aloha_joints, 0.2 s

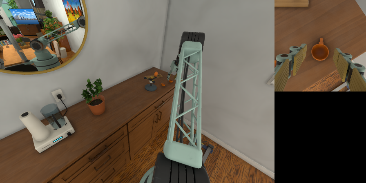R joints 63 65 58 14 38 146, 597 -987 69, 28 -23 -93, -62 -79 0, 70. Torso joints 250. Camera 41 150 778, 56 -56 -61, -70 -71 0
[1.093, 1.128, 1.017, 0.240, 0.671, 2.550, 0.40, 0.250]

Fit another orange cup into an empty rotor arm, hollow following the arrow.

[1.095, 1.153, 1.002, 0.256, 0.663, 2.537, 0.40, 0.250]
